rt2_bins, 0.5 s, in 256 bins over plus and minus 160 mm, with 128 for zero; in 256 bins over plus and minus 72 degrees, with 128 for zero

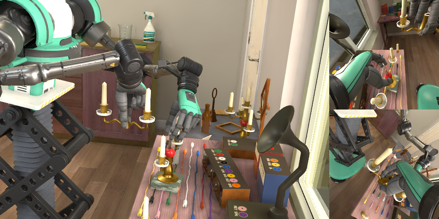R 372 -242 313, 2 -1 -100, -21 98 -2, 17, tips 14 30 124, 24 61 126, 6 63 126, -10 43 55, -22 42 51. L 480 -106 242, -34 -22 -91, -53 85 0, 44, tips 15 -17 124, 24 -76 126, 6 -77 126, -10 -40 66, -21 -39 59. Base. Camera 657 -1238 703, -17 93 -32, 98 20 6

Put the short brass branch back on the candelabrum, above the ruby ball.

0 158 165 122 128 128 129 250 128 128 128 128 128 128 128 128 128 128 128 128 128 128 128 125 165 170 132 126 141 135 128 128 128 128 128 128 128 128 128 128 128 128 128 128 128 128 128 128
